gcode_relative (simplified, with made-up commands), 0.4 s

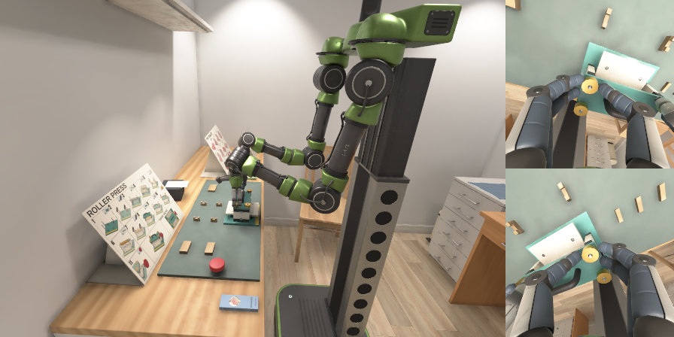R 472 -124 971, 0 -1 -100, -39 -92 1, 26, tips 0 -21 145, 12 21 147, -12 22 147. L 472 16 972, -1 0 -100, 21 -98 -1, 23, tips 0 21 144, 12 -17 146, -12 -20 146. Base. Camera 377 961 1510, 3 -93 -37, -100 -4 3

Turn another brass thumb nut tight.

T1 G91 G1 X-1.5 Y0.5 Z-5.1 A0.2 B-0.2 C22.9 S16.8
T1 M100 (thumb) 0.0 3.8 0.3
T1 M100 (index) 0.0 -4.0 0.1
T1 M100 (middle) 0.0 -4.6 0.0
T2 G91 G1 X1.5 Y-0.1 Z-5.0 A0.0 B0.2 C22.3 S21.7
T2 M100 (thumb) 0.0 3.6 1.5
T2 M100 (index) 0.0 2.3 1.1
T2 M100 (middle) 0.0 3.8 0.2
